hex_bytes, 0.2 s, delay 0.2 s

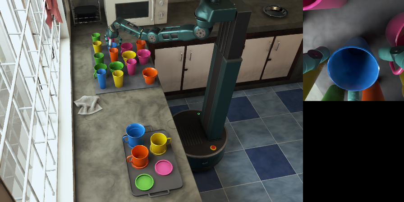R -279 1262 1915, -8 99 7, 77 11 -63, 79, tips 0 -47 153, 42 24 152, -41 24 153. Base. Camera 1375, 1 69 72, 100 -1 0

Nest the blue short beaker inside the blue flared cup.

800800800800800800A9F80083C7E07A17CB7D38617CA7D3800800800
